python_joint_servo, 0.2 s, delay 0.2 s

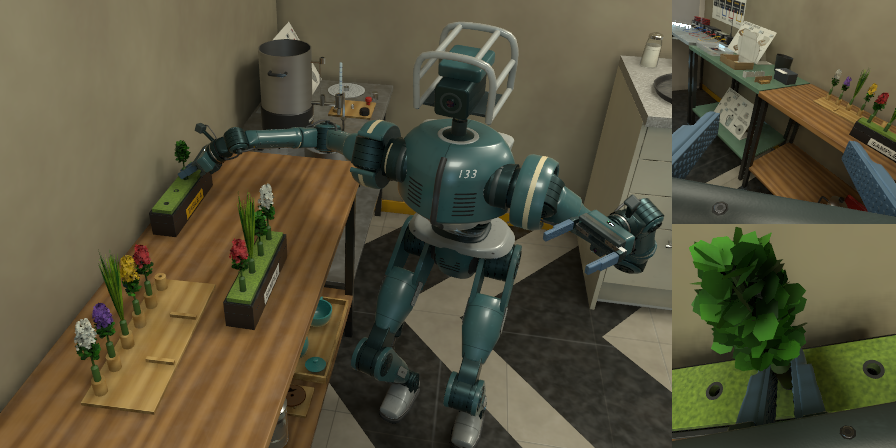R joints 115 135 -100 105 -142 60 46, 169 -787 106, 28 -77 -57, -94 -34 0, 14. L joints -35 44 82 140 -59 62 -18, 298 339 285, 82 -56 -12, -56 -83 4, 110. Torso joints 261. Base. Camera 1485 428 1080, -73 -39 -56, -47 88 0
right.servo_j([2.005, 2.357, -1.742, 1.830, -2.479, 1.050, 0.804])
right.gripper.move(0.014)
left.servo_j([-0.607, 0.759, 1.423, 2.444, -1.027, 1.074, -0.317])
left.gripper.move(0.110)
torso.move(0.261)
base.move(0.000, 0.000, 0.000)

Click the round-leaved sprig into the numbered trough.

right.servo_j([2.004, 2.355, -1.742, 1.829, -2.478, 1.049, 0.805])
right.gripper.move(0.026)
